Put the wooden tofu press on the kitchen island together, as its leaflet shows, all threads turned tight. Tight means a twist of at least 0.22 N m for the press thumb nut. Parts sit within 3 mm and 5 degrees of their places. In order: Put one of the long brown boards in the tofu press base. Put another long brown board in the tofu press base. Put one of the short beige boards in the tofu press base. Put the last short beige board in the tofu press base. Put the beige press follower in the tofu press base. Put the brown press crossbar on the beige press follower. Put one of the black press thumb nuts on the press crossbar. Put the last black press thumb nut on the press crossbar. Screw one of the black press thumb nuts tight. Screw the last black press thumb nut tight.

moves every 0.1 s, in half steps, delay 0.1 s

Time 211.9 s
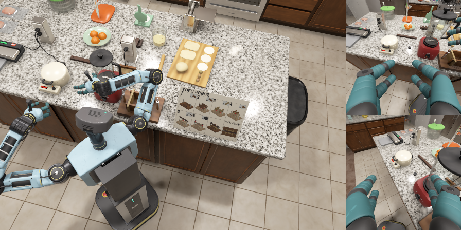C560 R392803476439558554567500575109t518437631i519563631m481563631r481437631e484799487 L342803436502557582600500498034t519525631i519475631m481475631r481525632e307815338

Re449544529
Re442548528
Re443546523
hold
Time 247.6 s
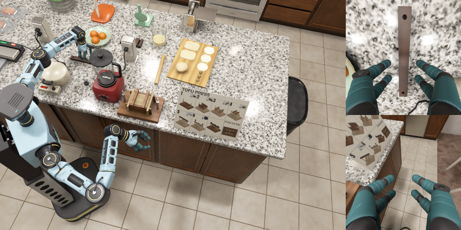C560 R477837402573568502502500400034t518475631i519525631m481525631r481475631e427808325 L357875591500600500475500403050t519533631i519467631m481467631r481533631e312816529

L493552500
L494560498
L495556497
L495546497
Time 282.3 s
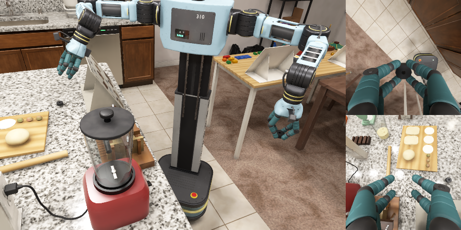C534 R402607476454584470458509590034t518475631i519525631m481525631r481475631e407565567 L605630422500600500405500530009t519513631i519487630m481489630r481513630e643566488

R423570563508534469500
R425574567508534469500
R425578573508534471500
R428580576508532471500
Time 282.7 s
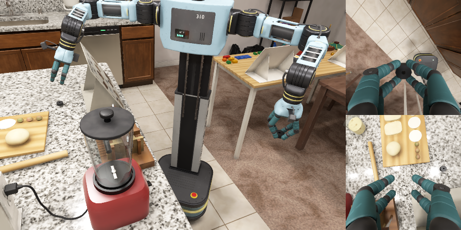C534 R389619487466592482479511597034t518475631i519525631m481525631r481475631e408566573 L605630422500600500405500530009t519513631i519487630m481489630r481513630e643566488

R432584581507530474500
R437584583506528476500
R441586586507526478500
R446586589506524481500
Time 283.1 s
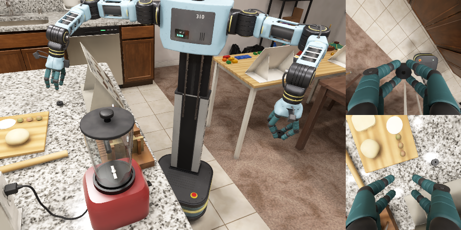C534 R378634499479597491498508600034t518475631i519525631m481525631r481475631e408566577 L605630422500600500405500530009t519513631i519487630m481489630r481513630e643566488

R451586591504522482500
R457586589504520483500
R460582586505518485500
R463574578503516486500
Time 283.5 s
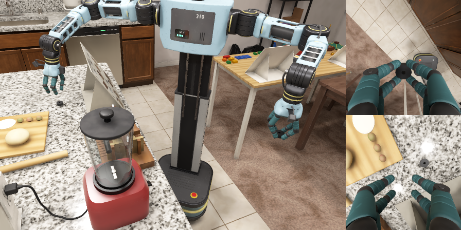C534 R370648514490599497512505599034t518475631i519525631m481525631r481475631e409567580 L605630422500600500405500530009t519513631i519487630m481489630r481513630e643566488

R469564570502514489500
R475554559503512490500
R478544549502510493500 Lt499497498i501503499m501504499r501495498
R484532538502508495500
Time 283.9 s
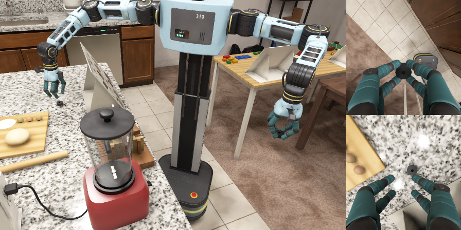C534 R364660526497600499520502598034t518475631i519525631m481525631r481475631e409568578 L605630422500600500405500530009t519513631i519487630m481489630r481513630e643566488

R489522528501506497500
R494512517
R499506509
hold
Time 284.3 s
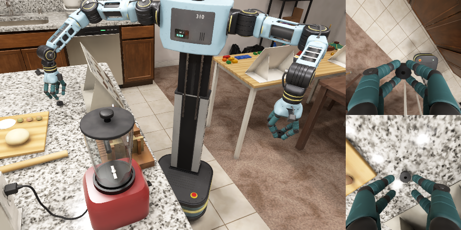C534 R362665531500600500524500597034t518475631i519525631m481525631r481475631e408570577 L605630422500600500405500530009t518512630i519487630m481488630r481513630e643566488

hold
hold
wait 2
R502514506500502500500
R505530507500506500500
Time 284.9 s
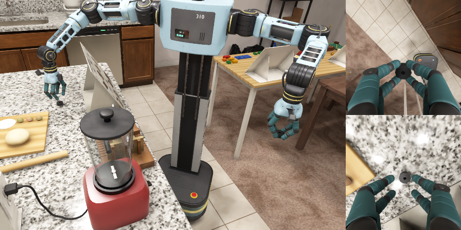C534 R362665531500600500524500597034t518475631i519525631m481525631r481475631e408570577 L605630422500600500405500530009t518512630i519487630m481488630r481513630e643566488

R505546507
R506552504499506498500
R504548505
R503542503 Lt500498500i501504499m501506498
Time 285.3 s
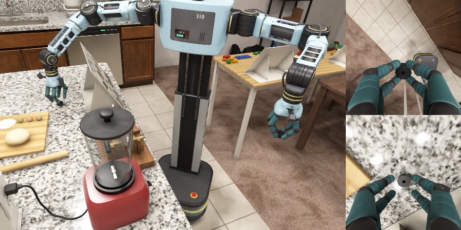C534 R362672532500600500527500596034t518475631i519525631m481525631r481475631e408572574 L605630422500600500405500530009t518512630i519487630m481488630r481513630e643566488

R503526503
R501512502499500503500
hold
Rt500505500i500494500m500494500r500506500
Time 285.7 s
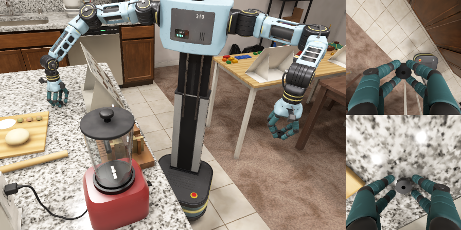C534 R362677532501600500528500596034t518475631i519525631m481525631r481475631e408575571 L605630422500600500405500530010t519513630i519487630m481488630r481513630e643566488

Rt500511500i500488500m500488500r500512500
Rt500511500
Rt500503499i500494498m500494498r500506498 Lt500497499
Rt500503500i500496500m500497500r500503500 Lr501495498
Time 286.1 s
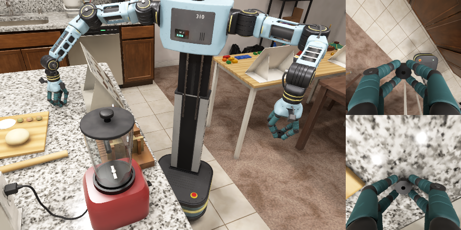C534 R362677532500600500528500596017t518484631i519517631m481516631r481484631e408575571 L605630422500600500405500530010t519513630i519487630m481489630r481513630e643566488

Rt500502499i500496498m500496498r500504498 Lt500496499i501505499
Rt500506498i500491497m500491497r500509497 Lm501506497r501494498
Rt500505498i500491496r500510496
Ri500492497
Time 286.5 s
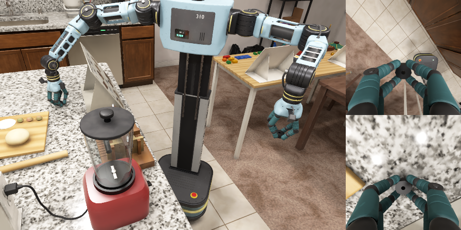C534 R362677532500600500528500596009t518487630i519513630m481512630r481487630e408575571 L605630422500600500405500530009t519512630i519487631m481489630r481513630e643566488

hold
hold
R503496501
R503492501
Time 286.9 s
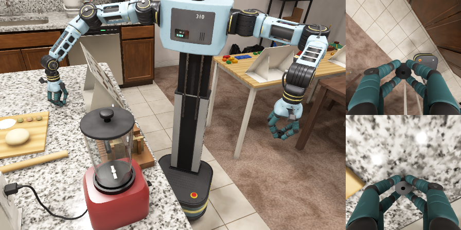C534 R362677532500600500528500596008t519488629i519512630m481511630r481487630e408575571 L605630422500600500405500530009t519512630i519487631m481489630r481513630e643566488

R503478501 Li501506498
R503462501
R501444502
R501436502
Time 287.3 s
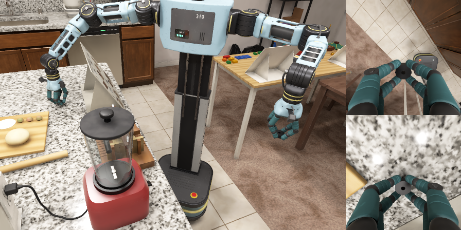C534 R362675532500600500528500596007t519488629i519512630m481510629r481487630e408573573 L605630422500600500405500530009t519512630i519487631m481489630r481513630e643566488

R501450504 Lt500498499i501504498m501505499r501496499
hold
hold
R501496502
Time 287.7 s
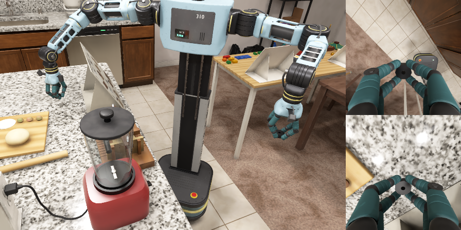C534 R362666532500600500528500596008t519488629i519512630m481511630r481487630e408570577 L605630422500600500405500530009t519512630i519487630m481489630r481513630e643566488

hold
hold
R510490488
R519482471
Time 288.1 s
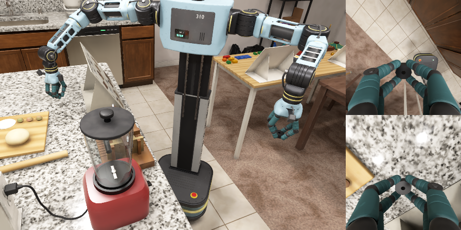C534 R362666532500600500528500596008t519488629i519512630m481511630r481487630e408570577 L605630422500600500405500530009t519513630i519487630m481489630r481513630e643566488

R527472453
R535466440
R543458426
R547452416
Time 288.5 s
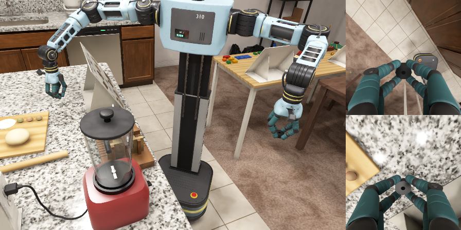C534 R366663526500600500528500596008t519488629i519512630m481511630r481487630e408569577 L605630422500600500405500530009t519513630i519487630m481489630r481513630e643566488

R552446406
R556444400
R559442395
R560442394
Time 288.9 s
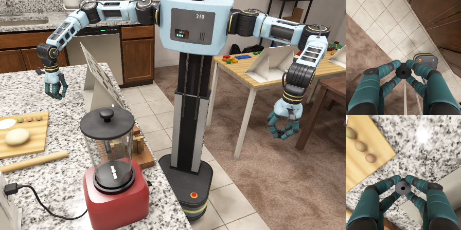C534 R374655510500600500528500596008t519488629i519512630m481511630r481487630e408570573 L605630422500600500405500530009t519513630i519487630m481489630r481513630e643566488

R560442394
R560440394
R560440394
R560442398
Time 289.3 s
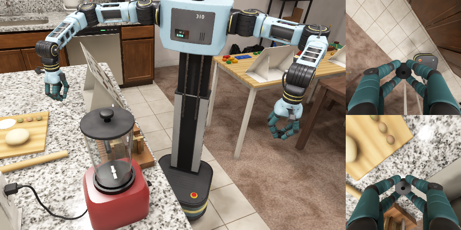C534 R383645492500600500528500596008t519488629i519512630m481511630r481487630e407571563 L605630422500600500405500530009t519513630i519487630m481489630r481513630e643566488

R556444404
R552450412e514492418
R544456424
R537462435
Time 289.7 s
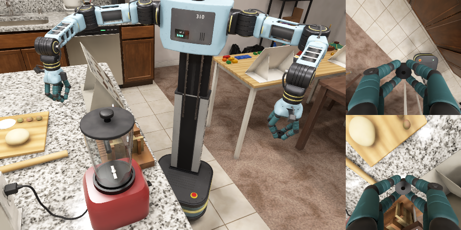C534 R392636476500600500528500596008t519488629i519512630m481511630r481487630e409571550 L605630422500600500405500530009t519513630i519487630m481489630r481513630e643566488

R530470448
R524476461
R515484477
hold
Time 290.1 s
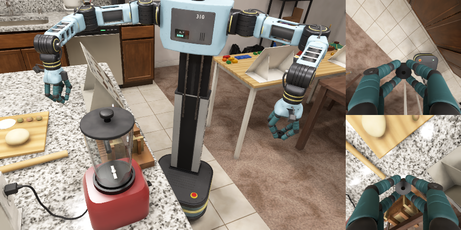C534 R398631466500600500528500596008t519488629i519512630m481511630r481487630e411570541 L605630422500600500405500530009t519513630i519487630m481489630r481513630e643566488

hold
hold
B500500499
Lt499498499i501504499m501505498r501495498 B499499492
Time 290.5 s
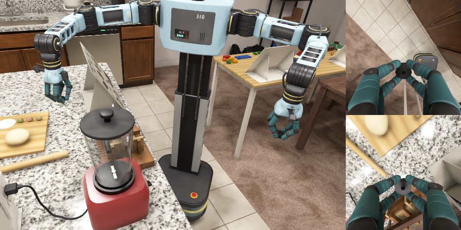C534 R399630464500600500528500596008t519488629i519512630m481511630r481487630e412570540 L605630422500600500405500530009t519513630i519487630m481489630r481513630e643566488

B497496478
B496493463
B494490450
B492489439
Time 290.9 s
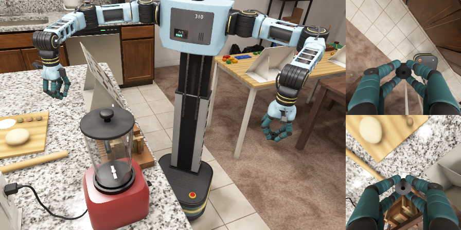C534 R390629477499600500535500594008t519488629i519512630m481511630r481487630e408570556 L592631418500600500407500537010t518513630i519487630m481489630r481513630e633566480

B491488432
B491487429
B492487429
B492488433
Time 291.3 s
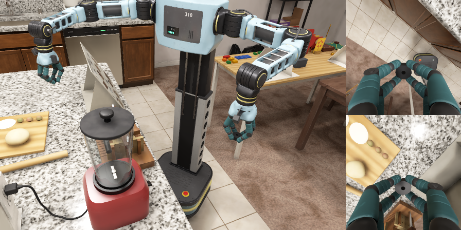C534 R373630510500600500551500586008t519488629i519512630m481511630r481487630e405570580 L561630416500600500415500553010t518513630i519487630m481489630r481513630e615566471

B493489441
B494491451
B495494464
B497496480
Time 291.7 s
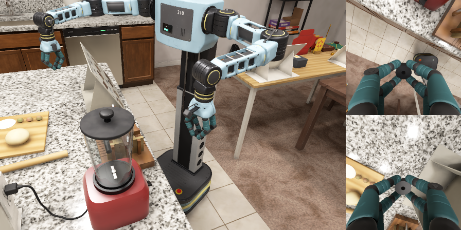C534 R361630548500600500567500574008t519488629i519512630m481511630r481487630e407570611 L528630419501600500427501568010t518513630i519487630m481489630r481513630e591566462

hold
hold
hold
hold
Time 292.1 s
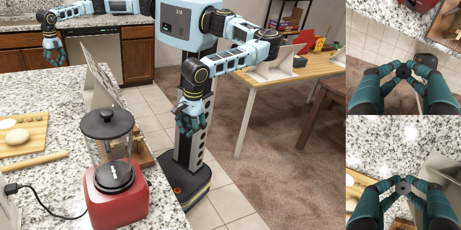C534 R361630552500600500569500573008t519488629i519512630m481511630r481487630e407570613 L525630420500600500429500570010t518513630i519487630m481489630r481513630e589566462

hold
hold
R510492488500494500500 L500496504500494500500
R520486469500488500500 L496496501500486500500
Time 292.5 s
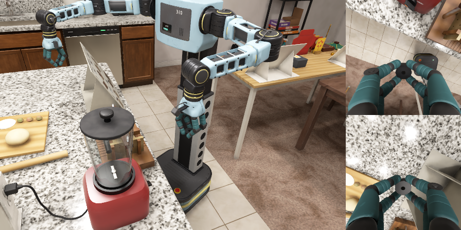C534 R361630551500600500569500573008t519488629i519512630m481511630r481487630e407570613 L525630420500600500429500570010t518513630i519487630m481489630r481513630e589566462

R531478446500482500500 L494494500500478500500
R538472432500476500500 L491492499500472500500
R546466418500470500500 L490488502500466500500
R553460407500466500500 L488486502500460500500
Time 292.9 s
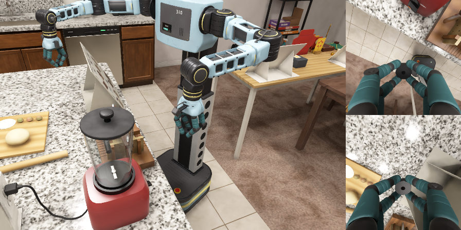C534 R365627544500600500562500578008t519488629i519512630m481511630r481487630e407569609 L524630420500600500422500562010t518513630i519487630m481489630r481513630e588566461

R560456398498462501500 L486484503500456500500
R563454391498460501500i501494498m501495498r501509496 L484484502500452500500t500497499i501505498m501506497r501494498
R565452388498458501500 L484484502500452500500t500496499i501506497m501507496
R564452386500458500500 L484484502500450500500i501507497m501508496r501493497
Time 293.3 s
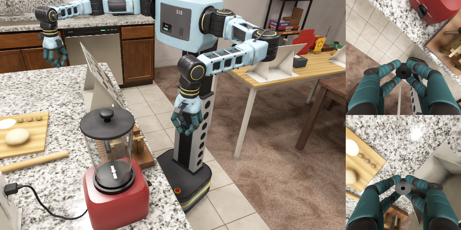C534 R375619525500600500542500591008t519488629i519512630m481511630r481488630e408566593 L521627420501600500408500538009t518513630i519487630m481489630r481513630e586566460

R566452387500456500500i501494498m501494498r501508497 L482486503500452500500
R568456391500454500500 L482486504500452500500i501506498r501492497
R566462398498454501500 L481488505498452501500
R564468410498452501500 L481488505498450501500
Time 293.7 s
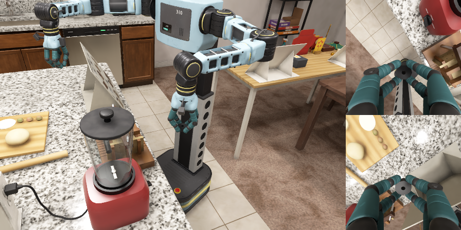C534 R384613508500600500521500598008t519488629i519512630m481511630r481488630e411564580 L519625420501600501401500515009t519513631i519488630m481489630r481513630e584565460

R560474420498452501500 L478490504500450500500
R557480429498452501500 L478492504500450500500
R554486439498452501500 L478494504500452500500
R552490446498452501500 L476494505500452500500
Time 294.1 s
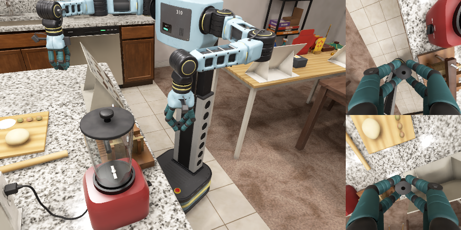C534 R394608493500600500493500600008t519488629i519512630m481511630r481488630e419561566 L515624420500600500401500486009t519513630i519488630m481489630r481513630e581565459

R551492455498450501500 L476496505500452500500e473494491
R549496460500450500500 L476496505500450500500
R547500465500450500500 L474496505500450500500
R546502470498452501500 L474498505498450501500
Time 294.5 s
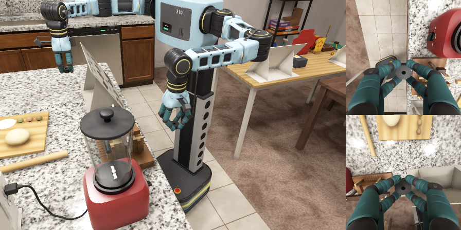C534 R402607484500600500466500594008t519488629i519512630m481511630r481488630e426560558 L511623420500600501409500459009t519513630i519488630m481489630r481513630e578565458

R544504475498452501500i501493498m501494498r501508498 L474498504498452501500
R543506479498452501500i501493498m501494498r501508498 L474498504497452499500
R541510484500452500500i501494498m501494498r501508497 L472498506499452498500
R542512486499452498500i501494498m501494498r501508497 L474500505500450500500
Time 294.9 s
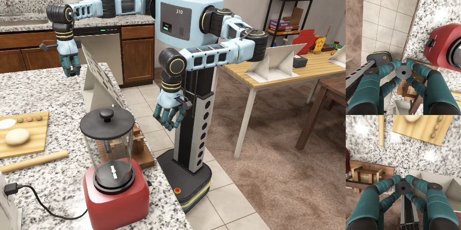C534 R410608478500600500438500579008t519488630i519512630m481511630r481488630e432560552 L506623420500600500426500432009t519513630i519488630m481489630r481513630e573565457

R541514489499452498500i501494497m501494497r501508496 L474500505500450500500
R540514491499450498500i501494497m501494497r501508496 L474500504500450500500
R541516495500450500500i501494498m501494498r501508497 L474500504500452500500
R540516498500452500500i501494498m501494498r501508497 L472502506500452500500
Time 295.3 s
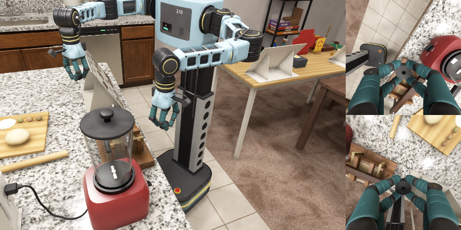C534 R416610476501600500421501561008t519488630i519512630m481511630r481488630e434561551 L503624420501600501446501416009t519513630i519488630m481489630r481513630e570565456

R537518501500452500500i501494497m501494498r501508497 L472502506498452501500
R535518502499454498500i501493498m501494498r501508497 L474502505497454499500
R525514503499466498500i501493498m501494498r501508497 L481500505500466500500
Ri501494498m501494498r501508497
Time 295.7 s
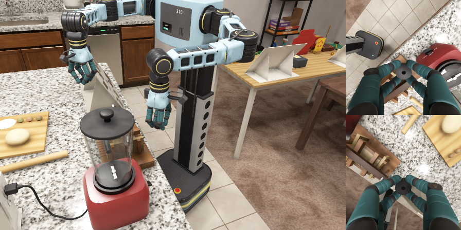C534 R422613474500600500407500537008t519488629i519512630m481512630r481488630e434562551 L498624420501600500471501404009t519513630i519488630m481489630r481513630e566565456

Ri501493497m501494498r501508497
Ri501493497m501494498r501508497
Ri501493497m501494498r501508497
Ri501494497m501494498r501508497
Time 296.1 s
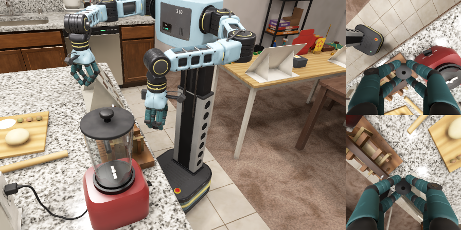C534 R424614474501600500404501529007t519488630i519512630m481511630r481488630e434563551 L497624420500600501479501402009t519513630i519488630m481489630r481513630e565565456

Ri501494497m501494498r501508497 Lt500495498m500507497
Ri501494497m501494498r501508497
R499498509t499502500i501493498m501494498r501508497 L500498504
Ri501493498m501494498r501508497
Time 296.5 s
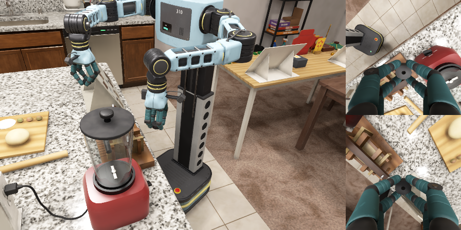C534 R424614474501600500404501529008t519488630i519512630m481511630r481488630e434563551 L497624420500600501478501402009t519512630i519488630m481489630r481513630e565565456

Ri502494498m502494498r502508497
Ri502494498m502494498r502508497
Rt500503499i502494497m502494498r502508497
Ri502494497m502494498r502508497 L500498504
Ri502494497m501494498r501508497
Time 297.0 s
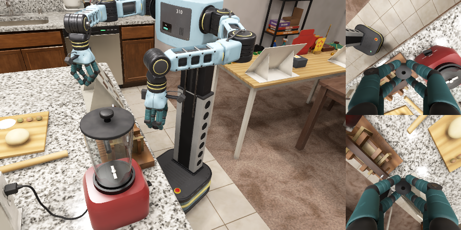C534 R424614475501600500404501529008t518487630i519511630m481511630r481488630e433563551 L497624421500600501478501402009t519512630i519488630m481489630r481513630e565565456

R505502507500494500500i502494498m501494498r501508497 L496498506499494498500
R515508507500480500500i502494498m502494498r502508497 L489500504499478498500e482494498
R526516505498466501500i502494498m502494498r502508497 L481500505499464498500
R532520505498456501500i502493498m502494498r502508497 L475502503500456500500
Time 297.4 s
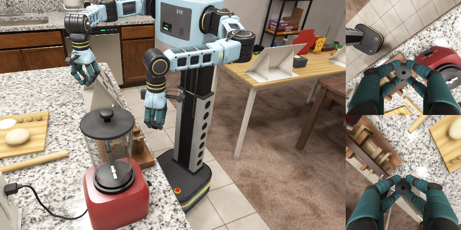C534 R424615475501600500403501526008t519488630i519512630m481511630r481488630e433563551 L496625421501600501482501402009t519512630i519488630m481489630r481513630e564565456

R534522506500452500500i502493497m502494497r502508497 L472502504498452501500
R536522506500450500500i502493497m502494497r502508497 L472504504498450501500
R537522503500450500500i502494497m502494498r502508497 L472504506498450501500
R536522504499450498500i502494497m502494498r502508497 L472504504500452500500
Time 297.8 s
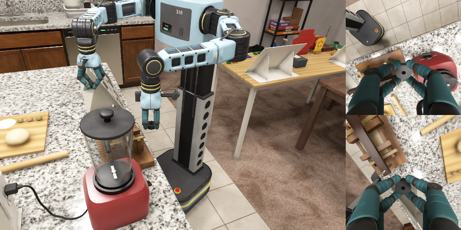C534 R430618475500600500400500500008t519488630i519511630m481511630r481488630e432565552 L491625421501600501509501400009t519512630i519488630m481489630r481513630e560565456

R536522506499452498500i502494497m502494498r502508497 L472502504500452500500
R534522506499452498500i502494498m502494498r502508497 L472502504499452498500
R534522506500452500500i502494498m502494498r502508497 L472502506499450498500
R536522504500452500500i502494498m502494498r502508497 L472504506500450500500
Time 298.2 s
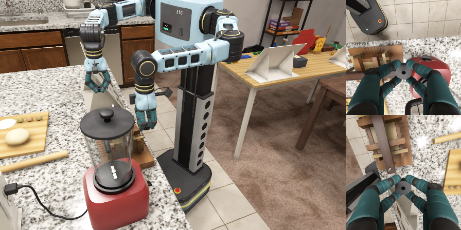C534 R436622475501600500404501472008t519488630i519512630m481511630r481488630e432567552 L487626421501600501536501407009t519512630i519488630m481489630r481513630e554566456

R536522504500452500500i502493498m502494498r502508497 L472504504498450501500i501507497m501506498r501492497
R536522504499452498500i502493498m502494498r502508497 L472504504498452501500
R532522505499456498500i502494498m502494498r502508497 L472504504498452501500
R529522504499460498500i502494497m502494498r502508497 L472504506500452500500
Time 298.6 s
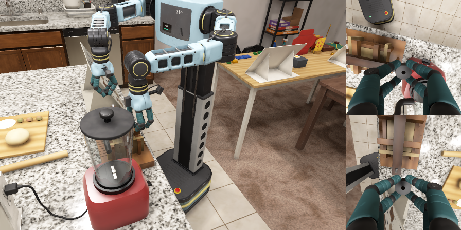C534 R441626475500600501415501447008t519488630i519512630m481511630r481488630e433569551 L482627421501600501561500421008t519512630i519488630m481489630r481513630e549566457

R525522503500464500500i502494497m502494498r502508497 L472502506500450500500
R521528505500472500500i502494497m502494498r502508497 L472502506500450500500
R517530504500478500500i502494498m502494498r502508497 L474502504500452500500
R508532505i502494498m502494498r502508497 L474504504499452498500
